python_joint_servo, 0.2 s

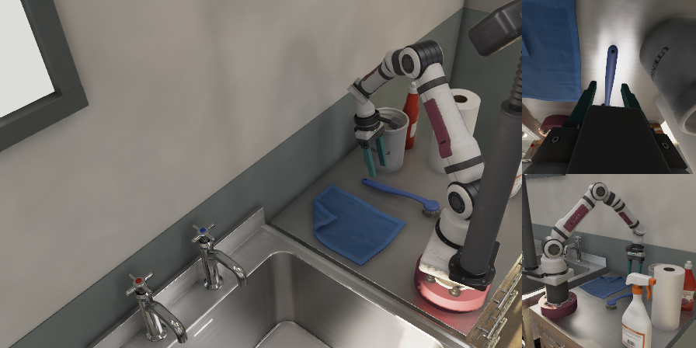R joints 35 39 99 -28 65 -35, 282 -244 86, -26 0 -97, -19 -98 5, 46. Camera -70 873 1038, 43 -64 -64, -86 -51 -7
arm.servo_j([0.616, 0.674, 1.720, -0.490, 1.141, -0.613])
arm.gripper.move(0.046)

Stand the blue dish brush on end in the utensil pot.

arm.servo_j([0.621, 0.703, 1.728, -0.483, 1.095, -0.594])
